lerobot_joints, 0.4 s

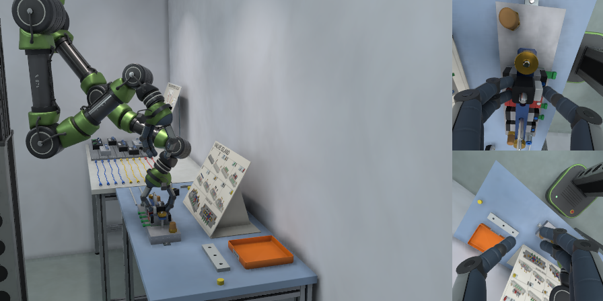R joints 18 -7 137 -17 -93 -160, 398 -360 1145, 0 0 -100, -70 71 0, 35, tips 0 -26 146, 12 26 146, -12 26 147. L joints -42 36 32 21 -104 43, 426 -123 893, 0 14 -99, -100 0 0, 41, tips 0 29 145, 12 -29 147, -12 -29 146. Torso joints 812. Base. Camera 174 -1782 1453, 29 94 -21, 96 -29 0
{"right_j1.pos": 18.4, "right_j2.pos": -6.6, "right_j3.pos": 136.8, "right_j4.pos": -16.8, "right_j5.pos": -93.3, "right_j6.pos": -159.6, "right_grip.pos": 28, "right_thumb_x.pos": 0.0, "right_thumb_y.pos": -26.4, "right_thumb_z.pos": 145.6, "right_index_x.pos": 11.5, "right_index_y.pos": 26.0, "right_index_z.pos": 146.5, "right_middle_x.pos": -11.5, "right_middle_y.pos": 25.5, "right_middle_z.pos": 146.8, "left_j1.pos": -42.0, "left_j2.pos": 36.4, "left_j3.pos": 32.4, "left_j4.pos": 21.1, "left_j5.pos": -103.6, "left_j6.pos": 43.5, "left_grip.pos": 33, "left_thumb_x.pos": 0.0, "left_thumb_y.pos": 29.5, "left_thumb_z.pos": 145.2, "left_index_x.pos": 11.5, "left_index_y.pos": -28.8, "left_index_z.pos": 146.6, "left_middle_x.pos": -11.5, "left_middle_y.pos": -28.7, "left_middle_z.pos": 146.2, "t1.pos": 811.6, "forward.pos": 0.0, "left.pos": 0.0, "turn_left.pos": 0.0}

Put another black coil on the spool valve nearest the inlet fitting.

{"right_j1.pos": 18.4, "right_j2.pos": -6.6, "right_j3.pos": 136.8, "right_j4.pos": -16.8, "right_j5.pos": -93.3, "right_j6.pos": -159.6, "right_grip.pos": 28, "right_thumb_x.pos": 0.0, "right_thumb_y.pos": -26.3, "right_thumb_z.pos": 145.7, "right_index_x.pos": 11.5, "right_index_y.pos": 25.8, "right_index_z.pos": 147.2, "right_middle_x.pos": -11.5, "right_middle_y.pos": 25.6, "right_middle_z.pos": 146.8, "left_j1.pos": -42.0, "left_j2.pos": 36.3, "left_j3.pos": 32.5, "left_j4.pos": 21.1, "left_j5.pos": -103.6, "left_j6.pos": 43.5, "left_grip.pos": 42, "left_thumb_x.pos": 0.0, "left_thumb_y.pos": 35.5, "left_thumb_z.pos": 145.2, "left_index_x.pos": 11.5, "left_index_y.pos": -34.4, "left_index_z.pos": 146.5, "left_middle_x.pos": -11.5, "left_middle_y.pos": -34.3, "left_middle_z.pos": 146.2, "t1.pos": 811.6, "forward.pos": 0.0, "left.pos": 0.0, "turn_left.pos": 0.0}
